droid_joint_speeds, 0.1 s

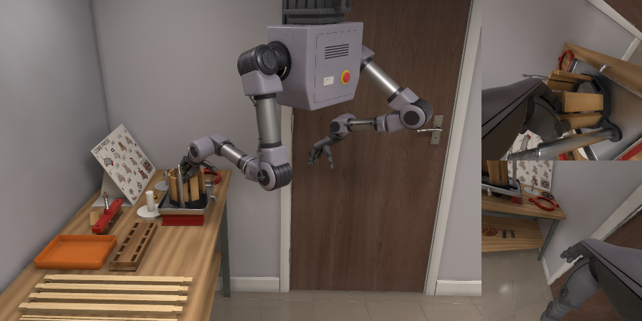R joints -57 12 136 10 -46 8, 161 -270 145, -9 14 -99, 100 2 -9, 96, tips 15 -12 123, 26 105 124, 5 106 125, -16 106 122, -40 102 103. L joints -19 2 121 10 -54 -60, 409 288 166, 41 40 -82, -68 74 2, 5, tips 15 -33 124, 21 -54 126, 5 -53 125, -12 -42 56, -28 -39 51. Torso joints 785. Base. Camera -872 1087 815, 71 -61 -36, -66 -75 -3

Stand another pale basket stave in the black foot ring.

[0.00, 0.00, 0.00, 0.00, 0.00, 0.00, 0.00, 0.000, 0.000, 0.000, 0.000, 0.000, 0.000, 0.000, 0.000, 0.000, 0.000, 0.000, 0.000, 0.000, 0.000, 0.000, 0.00, 0.00, -0.08, 0.01, 0.08, -0.01, 1.00, 0.000, 0.000, 0.000, 0.000, 0.000, 0.000, 0.000, 0.000, 0.000, 0.000, 0.000, 0.000, 0.000, 0.000, 0.000, 0.000, 0.000, 0.000, 0.00]
